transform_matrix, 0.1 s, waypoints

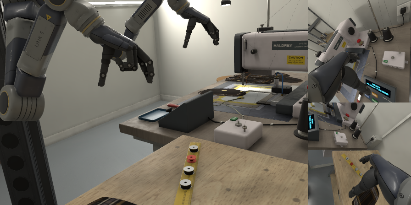R 328 -343 1095, 0 0 -100, 100 0 0, 96, tips 15 -12 123, 23 106 124, 6 106 125, -10 39 71, -22 38 64. L 601 23 1133, 0 0 -100, -100 0 0, 96, tips 15 12 123, 21 -106 124, 4 -106 125, -13 -107 122, -28 -104 102. Camera 368 -1026 1226, 4 96 -28, 99 -6 -9
right matrix: 0.000 1.000 -0.002 0.328 1.000 0.000 0.002 -0.343 0.002 -0.002 -1.000 1.095; gripper: 0.096; thumb: 0.015 -0.012 0.123; index: 0.023 0.106 0.124; middle: 0.006 0.106 0.125; ring: -0.010 0.039 0.071; little: -0.022 0.038 0.064
left matrix: 0.000 -1.000 -0.002 0.601 -1.000 0.000 0.002 0.023 -0.002 0.002 -1.000 1.133; gripper: 0.096; thumb: 0.015 0.012 0.123; index: 0.021 -0.106 0.124; middle: 0.004 -0.106 0.125; ring: -0.013 -0.107 0.122; little: -0.028 -0.104 0.102

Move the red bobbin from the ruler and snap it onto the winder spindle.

right matrix: 0.000 1.000 -0.002 0.331 1.000 0.000 0.002 -0.343 0.002 -0.002 -1.000 1.093; thumb: 0.015 -0.007 0.123; index: 0.024 0.099 0.125; middle: 0.006 0.101 0.125; ring: -0.010 0.040 0.066; little: -0.021 0.039 0.060
left matrix: 0.000 -1.000 -0.002 0.601 -1.000 0.000 0.001 0.023 -0.001 0.002 -1.000 1.132
